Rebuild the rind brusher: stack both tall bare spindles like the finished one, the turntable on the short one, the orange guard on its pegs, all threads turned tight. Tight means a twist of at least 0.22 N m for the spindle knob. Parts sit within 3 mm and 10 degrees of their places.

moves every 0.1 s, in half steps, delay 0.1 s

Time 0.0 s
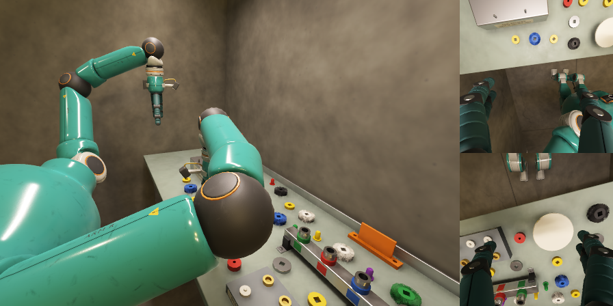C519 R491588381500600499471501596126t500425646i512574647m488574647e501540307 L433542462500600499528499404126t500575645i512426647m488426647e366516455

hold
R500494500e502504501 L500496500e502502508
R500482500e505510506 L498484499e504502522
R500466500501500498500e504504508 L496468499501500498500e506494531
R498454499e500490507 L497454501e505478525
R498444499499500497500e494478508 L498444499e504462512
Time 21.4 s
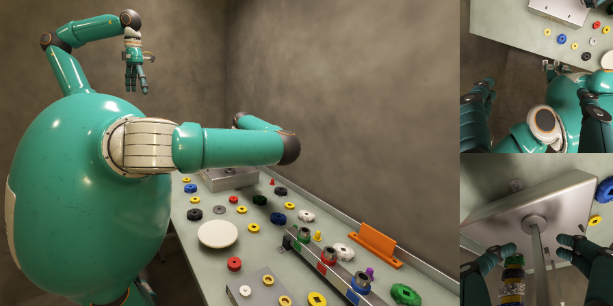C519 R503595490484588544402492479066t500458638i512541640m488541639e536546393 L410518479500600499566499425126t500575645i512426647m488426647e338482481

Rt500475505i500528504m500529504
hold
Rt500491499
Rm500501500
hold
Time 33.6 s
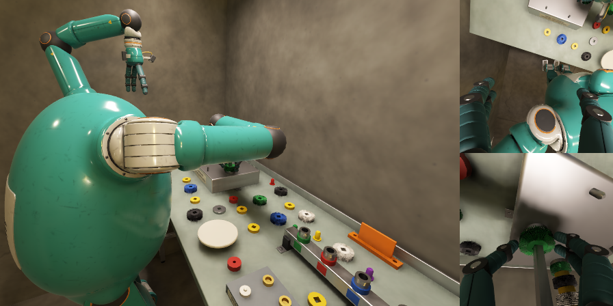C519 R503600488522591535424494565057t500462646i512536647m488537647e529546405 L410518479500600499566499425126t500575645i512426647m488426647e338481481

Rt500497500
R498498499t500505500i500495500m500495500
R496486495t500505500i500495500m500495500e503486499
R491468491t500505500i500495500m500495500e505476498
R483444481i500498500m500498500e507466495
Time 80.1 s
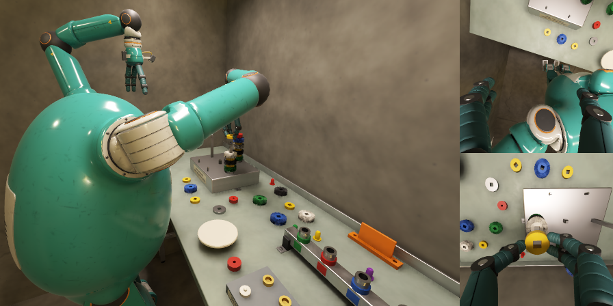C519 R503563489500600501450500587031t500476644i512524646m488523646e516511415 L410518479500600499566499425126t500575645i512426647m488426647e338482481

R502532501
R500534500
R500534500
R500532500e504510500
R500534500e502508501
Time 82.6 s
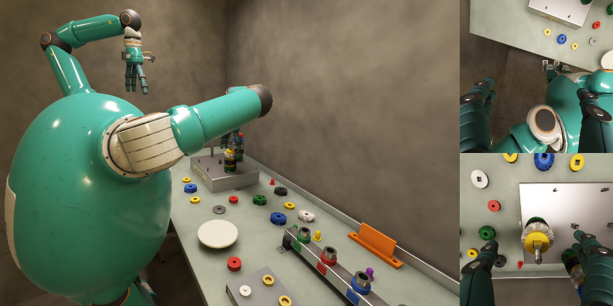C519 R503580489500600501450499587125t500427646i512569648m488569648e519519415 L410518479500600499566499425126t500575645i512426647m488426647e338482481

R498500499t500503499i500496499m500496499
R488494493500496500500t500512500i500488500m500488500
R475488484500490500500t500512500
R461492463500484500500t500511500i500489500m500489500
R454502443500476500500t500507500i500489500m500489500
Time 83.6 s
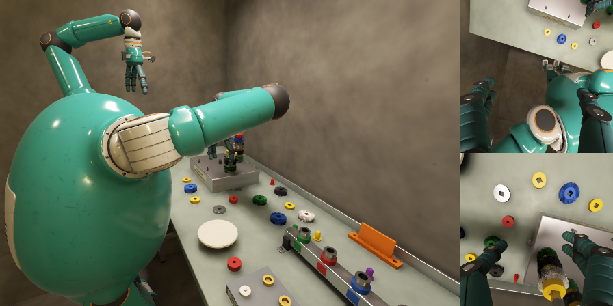C519 R493587468500600501428500569086t500445646i512548647m488548647e529519402 L410518479500600499566499425126t500575645i512426647m488426647e338482481

R500562425498476499500t500509499i500494493
R502564426500476500500t500509496i500498496
R502564426500476500500t500509492
R502564426500476500500t500501500i500498499m500497499e522526455
R502560435500478500500t500506503i500494499m500494499e517522461
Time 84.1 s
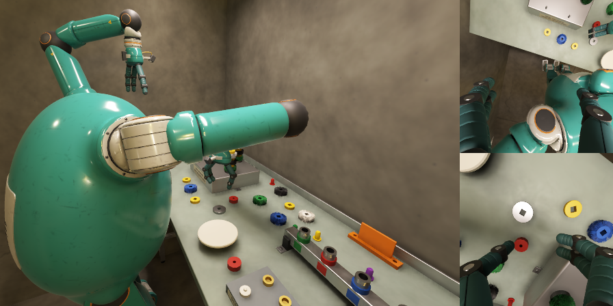C519 R493604447500600500414500551063t500458642i512538639m488538639e537527389 L410518479500600499566499425126t500575645i512426647m488426647e338482481

R502548455498484499500t500502497i500501500m500501500
R502530476498490499500t500504498i500499500m500499500
R500516488499494502500t500506496i500498500m500498500
Rt500499497i500502500m500502500
R500500500
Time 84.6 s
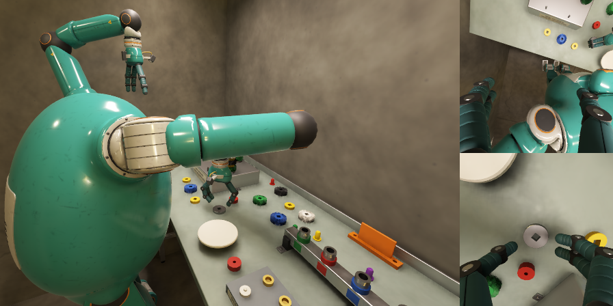C519 R493615436500600500408500538056t500463640i512536638m488536638e540532383 L410518479500600499566499425126t500575645i512426647m488426647e338482481

hold
R500504500
R500516500
R503532499498502499500
R503538499
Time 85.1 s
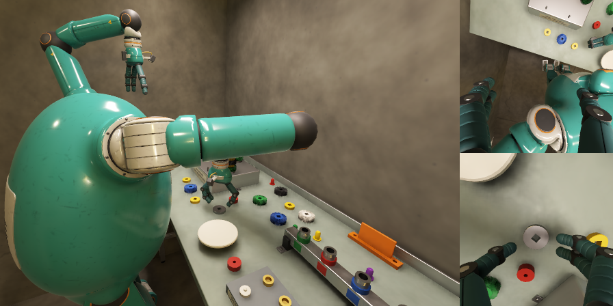C519 R493616436500600500408500538060t500461638i512538638m488538638e540533383 L410518479500600499566499425126t500575645i512426647m488426647e338482481

R500534500
R500522500
R500510500t500502497i500496494m500496494
R500510500t500512492i500488492m500488492
R500512500i500488493m500488493
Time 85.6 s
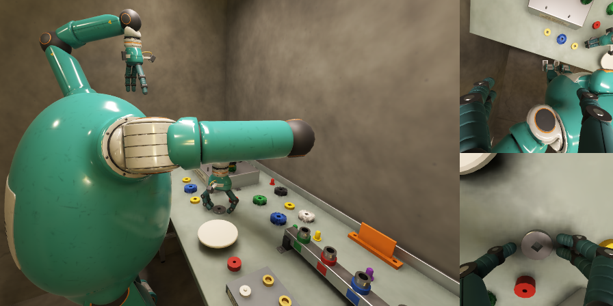C519 R493623436500600499408501539059t500461637i512537637m488537637e540537384 L409518479500600499566499425126t500575645i512426647m488426647e338482481

R499510502i500490497m500490497
R499506502t500503501i500502500m500501500
R500506500t500504503i500498499m500497499
R500508500t500511501i500493497m500493497
Rt500513500i500490497m500490497
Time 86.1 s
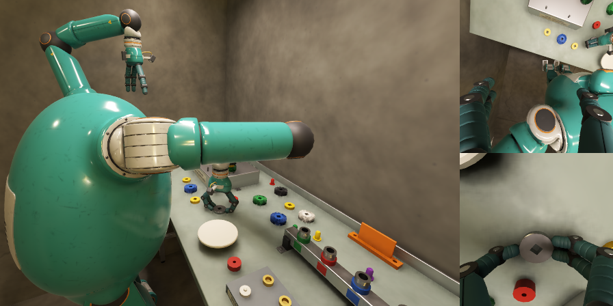C519 R493625436501600499408501539045t500468631i512530631m488530632e540539384 L409518479500600499566499425126t500575645i512426647m488426647e338482481

Rt500513499i500487495m500487495
Rt500514492i500487495m500487495
Rt500515491
R499506502
R511490501502502501500t500515493i500489496
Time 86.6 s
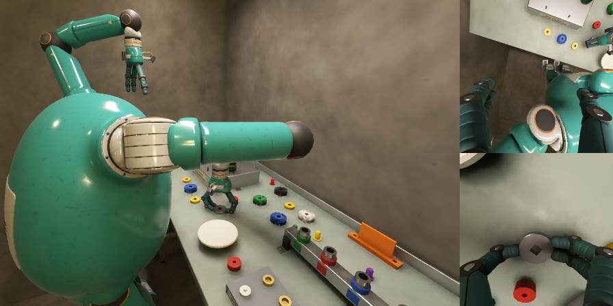C519 R493625436501600499408501539041t500469630i512527630m488527630e540539385 L410518479500600499566499425126t500575645i512426647m488426647e338482481

R528472506502506501500
R552448513500510500500
R571432516500514500500
R579424518500514500500
R583424516500514500500
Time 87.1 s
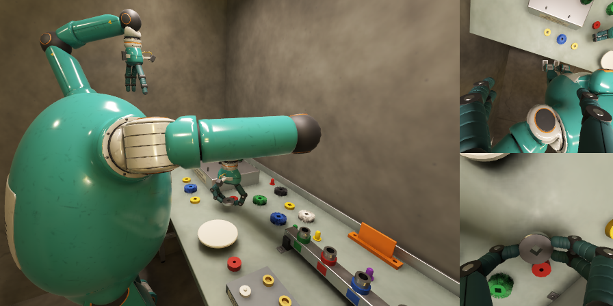C519 R504615438500600500411500545041t500469630i512527630m488528630e541532379 L410518479500600499566499425126t500575645i512426647m488426647e338482481

R583428518500516500500e501458473
R583430518500516500500e498462483
R585430519500516500500e496468486
R583430518500514500500
R586430518500514500500
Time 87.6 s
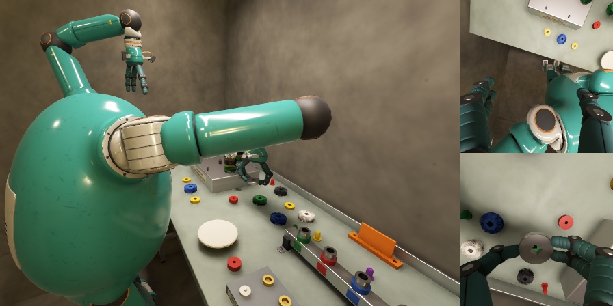C519 R527595444500600500418500558041t500469630i512527630m488528630e542522372 L410518479500600499566499425126t500575645i512426647m488426647e338482481

R586434518498516499500
R585432519499516497500
R583432518501514498500
R583430518501514498500
R580434516500514500500
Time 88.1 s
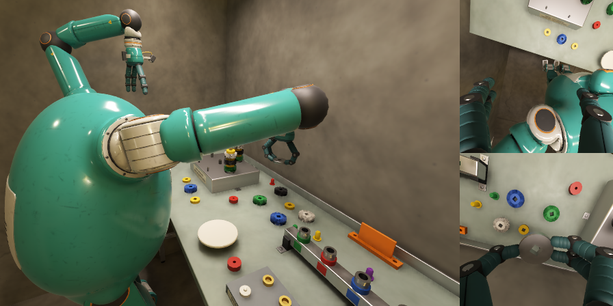C519 R550576449500600500427500569041t500469630i512527630m488528630e540517375 L410518479500600499566499425126t500575645i512426647m488426647e338481481

R561450513500512500500e485482540
R541468509499508497500
R520482504499504497500
hold
hold
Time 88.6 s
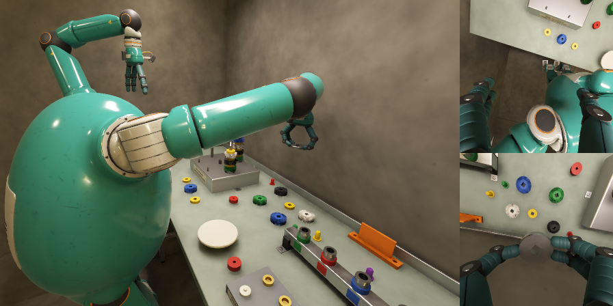C519 R565565452500600499434500575041t500469630i512527630m488528630e537513384 L410518479500600499566499425126t500575645i512426647m488426647e338481481

hold
B500501502
B499505508
B498511517
B497517526
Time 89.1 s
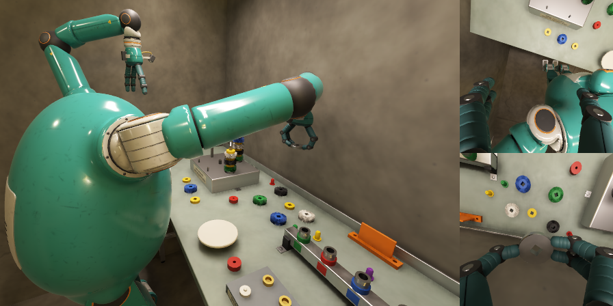C519 R564565454500600500433500574041t500469630i512527630m488528630e536513385 L409518479500600499567499425126t500575645i512426647m488426647e337481481

R495498504 B496522533
B494527540
B493530546
B493532550
B493534552
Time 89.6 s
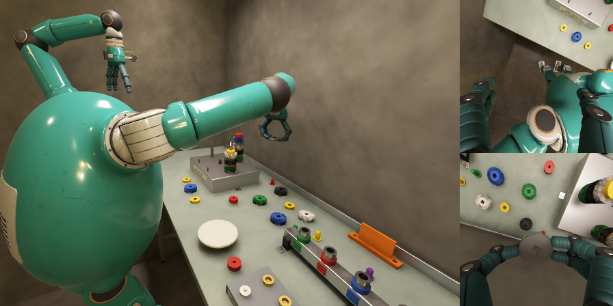C519 R544565481500600499424500565041t500469630i512527630m488528630e526513409 L387518485500600499576499435126t500575645i512426647m488426647e316481476

B493535554
B493535554
B493533552
Rt500514495i500488496 B493531548
B494528543
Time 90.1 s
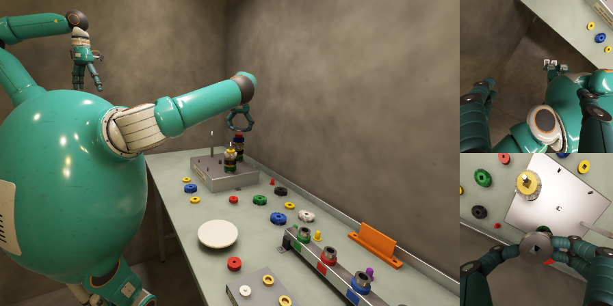C519 R509565515500600499412501548041t500469630i512527630m488528630e506513441 L354518488501600499588499452126t500575645i512426647m488426647e286481465

B495524537
B496519530
B497514522
B498509513
hold
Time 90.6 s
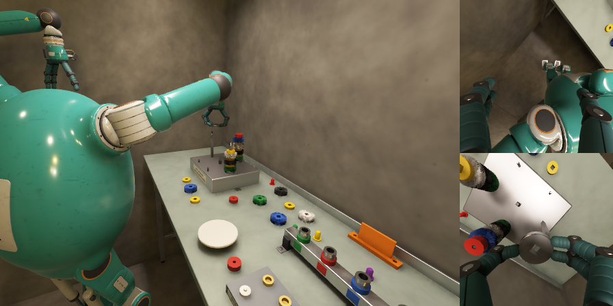C519 R482565533501600499407501536041t500469630i512527630m488528630e489513459 L332518485501600499593499464126t500575645i512426647m488426647e268481454

hold
hold
hold
hold
R496498501
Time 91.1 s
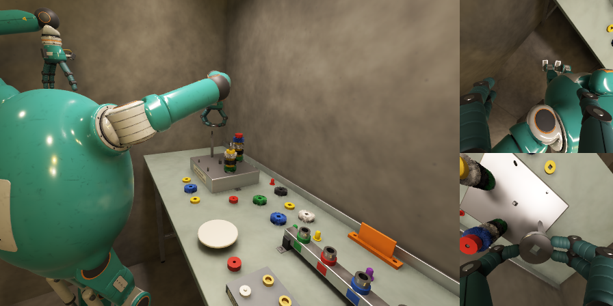C519 R481565534500600500407501535041t500469630i512527630m488528630e488513460 L332518485500600499593499464126t500575645i512426647m488426647e267481453

R490500507
R484504513
R488516510
R493530504
R498536501
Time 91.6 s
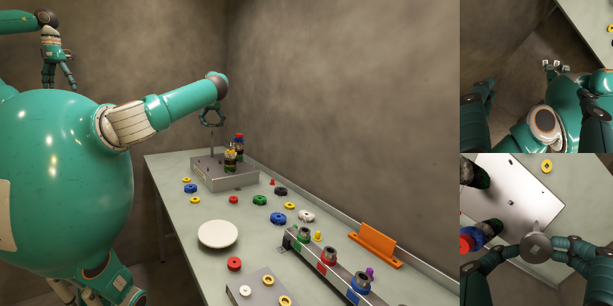C519 R478566536501600500406501535041t500469630i512527630m488528630e487514462 L331518485501600499593499464126t500575645i512426647m488426647e267481453

R502536499
R500536500
R500536500
R500536500
R500536500
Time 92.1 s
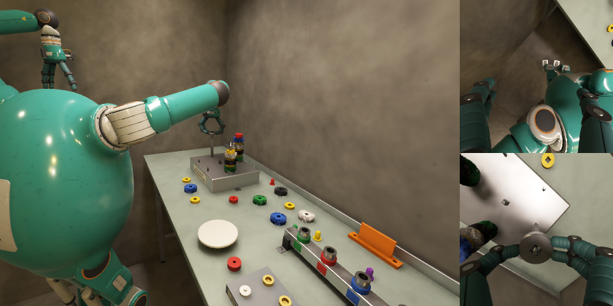C519 R478576536500600500406501535041t500469630i512527630m488528630e488519462 L331518485501600499593499464126t500575645i512426647m488426647e267481453

R500534500
R500528500502500499500e505506497
R500522500512500497500e520498480
R500514500526500495500e537496459
R499510498531500496500e542496451
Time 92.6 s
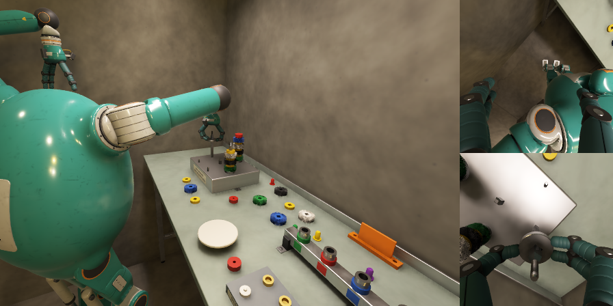C519 R478585536502600503407500536041t500469630i512527630m488527630e491522460 L331518485501600499593499464126t500575645i512426647m488426647e267482454

R499508498533498495500
R500512500532498494500
R500514500530498495500
R500520500530498495500
R500528500527498494500
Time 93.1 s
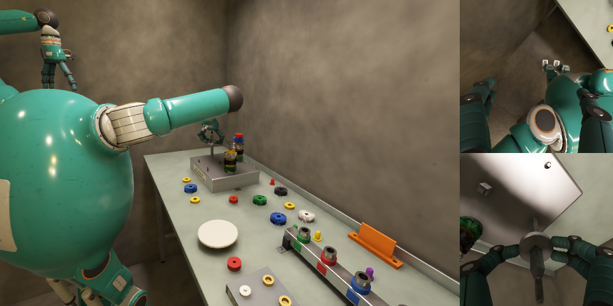C519 R478588536506594533406494534041t500469630i512527630m488527630e501522448 L331518485501600499593499464126t500575645i512426647m488426647e267481453

R500536500517498496500
R499544498
R499556498
R499566498
R500564500t500514496m500487494e496524512
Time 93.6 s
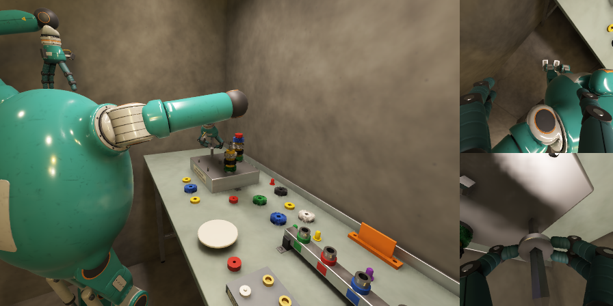C519 R478595537508588546406492532041t500469629i512527629m488527630e504526444 L331518485501600499593499464126t500575645i512426647m488426647e267481454

R500554500
R499542498
R500536500t500510497i500492498m500491496
Rt500504499i500497500m500497499
R500514500t500499500i500501500m500501500
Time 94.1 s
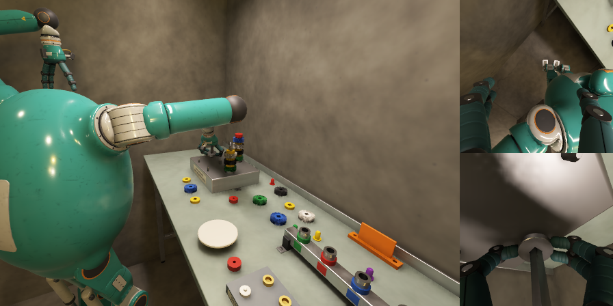C519 R478605537508588546406492532041t500468629i512527629m488527630e504530445 L331518485501600499593499464126t500575645i512426647m488426647e267481453

R500504500t500498500i500502500m500502500
R500498500t500497502i500503500m500503500
R500486500t500497504i500504502m500504501
R502478499t500497505i500506505m500506504
R502486499t500499503
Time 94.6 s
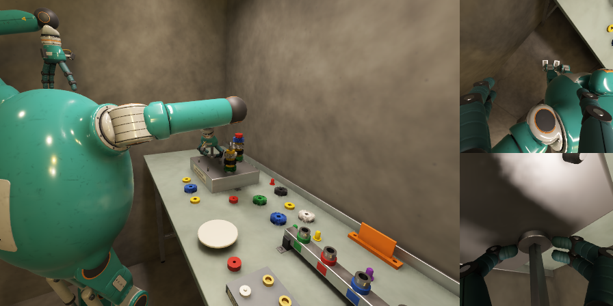C519 R478605537508589546405492532048t500464631i512530629m488530630e504530445 L331518485501600499593499464126t500575645i512426647m488426647e267481453

Rt500501501
hold
hold
hold
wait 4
R502492499
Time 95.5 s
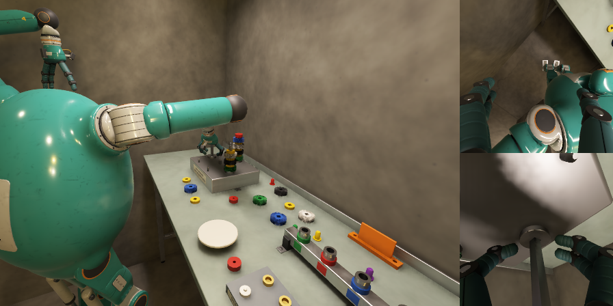C519 R478603537508589545405492532053t500464634i512535634m488535634e504529445 L331518485501600499593499464126t500575645i512426647m488426647e267481453

R502484499
R500486500
hold
hold
hold
Rt500498502i500502502m500502502
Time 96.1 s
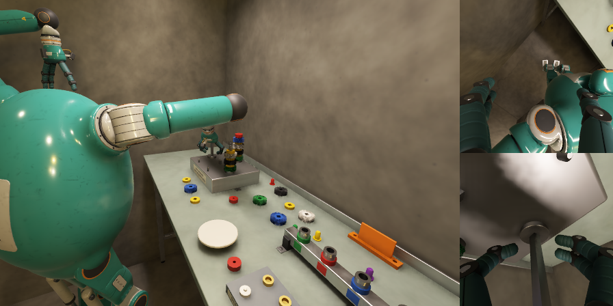C519 R478601537508589545405492532053t500464634i512535634m488535634e504528445 L331518485501600499593499464126t500575645i512426647m488426647e267481453

Rt500489508i500511508m500510508
Rt500476513i500524513m500524513
Rt500469510i500533510m500533510
Rt500475506i500528505m500528505
Rt500486501
Rt500491499
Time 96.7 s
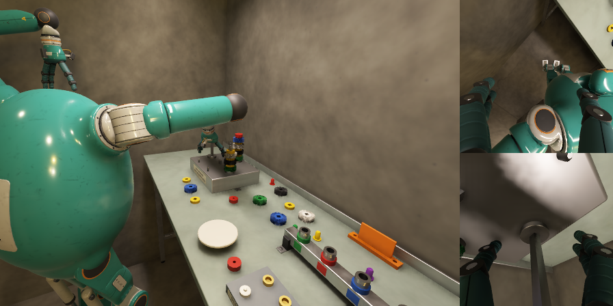C519 R478601537508589545405492532123t500431647i512571647m488571647e504528445 L331518485501600499593499464126t500575645i512426647m488426647e267481453

hold
hold
R498484494t500509500i500492500m500492500
R496462486500498500500t500512500i500488500m500488500
R492434474500494500500
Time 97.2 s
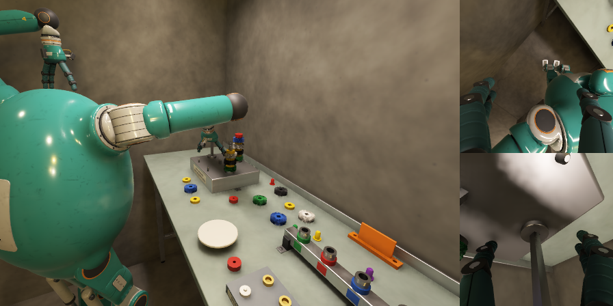C519 R478598536508589545405492532122t500430647i512569647m488569648e504528444 L331518485501600499593499464126t500575645i512426647m488426647e267481453

R491418461497492499500t500508499i500490499m500490499
R499412448497492499500t500507499i500490499m500490499e514448445
R511418437498492501500i500489500m500489500
R528430429498490501500t500506500i500488500m500489500
R539446421498490501500t500507500i500489500m500489500
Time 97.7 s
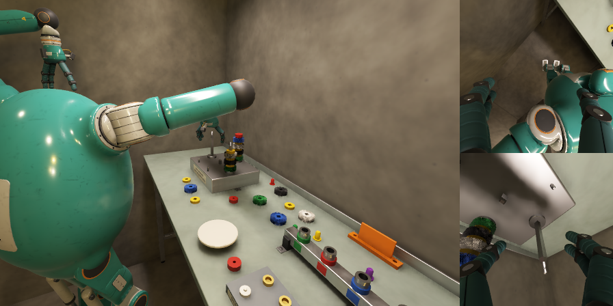C519 R479577522505589545403492525093t500442645i512553647m488553647e508516431 L331518485501600499593499464126t500575645i512426647m488426647e267481453

R550462417497492499500t500508500i500495500m500495500
R559476415497492499500t500508500i500496500m500495500
R564488415498492501500t500508500
R568496417500492500500t500502500i500494500m500494500
R569500419499492498500i500498500m500499500
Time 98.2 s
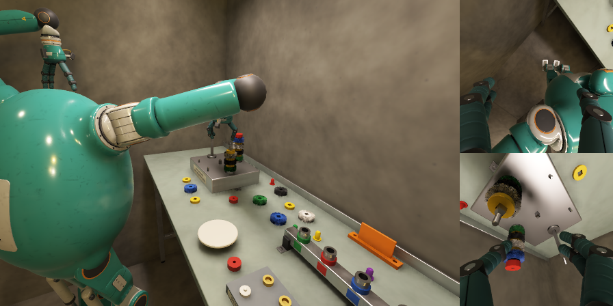C519 R494569499501590545402493517073t500453646i512544647m488544647e512513403 L331518485501600499593499464126t500575645i512426647m488426647e267481453

R570502418497492499500t500502500
R569502419497494499500t500507500i500495500m500495500
R569502419497494499500t500503500i500501500m500501500
R569506419498492501500
R569514419500492500500
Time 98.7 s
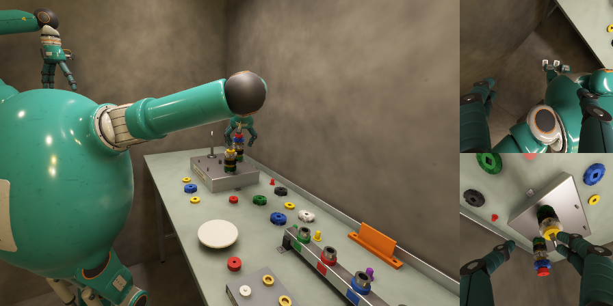C519 R513569477498590543401493510066t500457646i512540647m488541647e508512379 L331518485501600499593499464126t500575645i512426647m488426647e267481453

R567526420499492498500e478506448
R561542426497490499500
R555560438497490499500
R547578448496490498500
R532592462499490498500
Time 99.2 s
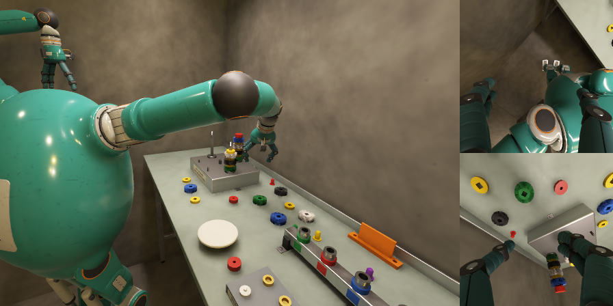C519 R530581458494591542400493502069t500456646i512542647m488543647e502512367 L331518485501600499593499464126t500575645i512426647m488426647e267481453

R521600477499490498500
R511602488499492498500
R504598495499494498500
R502578499499494498500
R500552500
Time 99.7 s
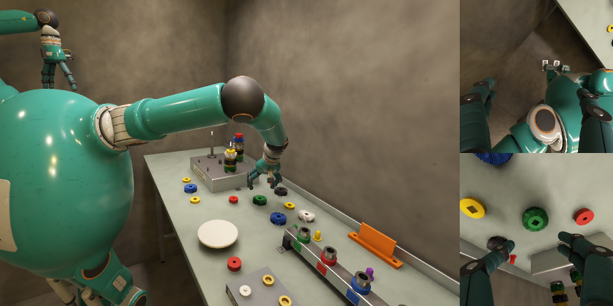C519 R534607453491591541400493494069t500456646i512542647m488543647e506514373 L331518485501600499593499464126t500575645i512426647m488426647e267481454

R500524500
R500506500
hold
hold
R496514498498504501500
R493530497498508501500
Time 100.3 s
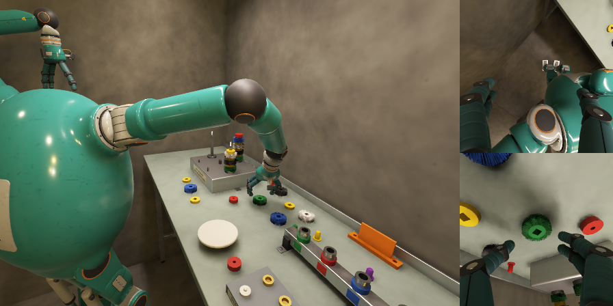C519 R534612453491591541400494493069t500456646i512542647m488543647e508516377 L331518485501600499593499464126t500575645i512426647m488426647e267481453

R496540498
R499538498500502500500
R500524500
R500510500t500504500i500496500m500496500
R500504500500498500500t500512500i500488500m500488500
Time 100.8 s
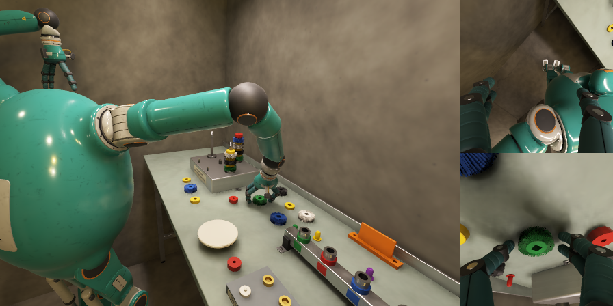C519 R534620452493591540400493497069t500456645i512542647m488543647e510517380 L331518485501600499593499464126t500575645i512426647m488426647e267481453

R500504500500496500500
R500504500500494500500t500510499i500492499m500494499
R502504499500494500500t500518495i500484497m500487497
Rt500524493i500480496m500480495
Rt500522494i500483497
